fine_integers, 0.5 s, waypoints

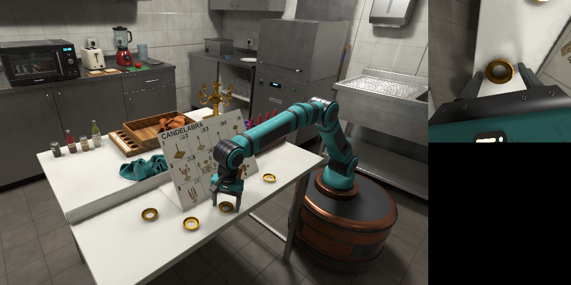R 310 933 14, 0 0 -100, 96 28 0, 78. Base. Camera -71 1541 663, 52 -71 -47, -80 -60 2
30984,93334,1398,-18858,-25120,-18,7759,0,0,0

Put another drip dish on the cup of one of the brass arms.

31003,93363,1683,-18851,-25139,12,4693,18,-6,-1
